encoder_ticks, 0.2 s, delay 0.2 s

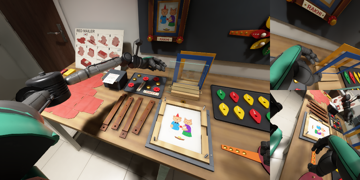R joints 100 84 -96 124 114 -59 -48, 386 -212 120, 0 0 -100, 17 99 0, 35, tips 15 22 124, 24 72 125, 7 72 125, -10 40 66, -21 39 60. L joints 71 51 -68 71 118 -29 32, 692 207 127, 16 -89 -42, -96 -25 16, 31, tips 15 -23 124, 24 -69 126, 7 -70 125, -10 -41 66, -22 -39 59. Torso joints 224. Base. Head 30 35. Camera 140 44 481, 62 41 -67, 49 -87 -7
3180,2998,958,3458,3348,1379,1500,35,15,22,124,24,72,125,7,72,125,-10,40,66,-21,39,60,2851,2628,1274,2853,3387,1723,2415,31,15,-23,124,24,-69,126,7,-70,125,-10,-41,66,-22,-39,59,224,0,0,2048,2389,2445

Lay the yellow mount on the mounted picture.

3181,3000,959,3460,3348,1378,1501,35,15,21,124,24,72,125,6,71,125,-10,40,66,-21,39,60,2815,2380,1489,2491,3531,1578,1996,31,15,-24,124,24,-70,126,7,-70,125,-10,-41,66,-21,-39,58,224,0,0,2048,2388,2444
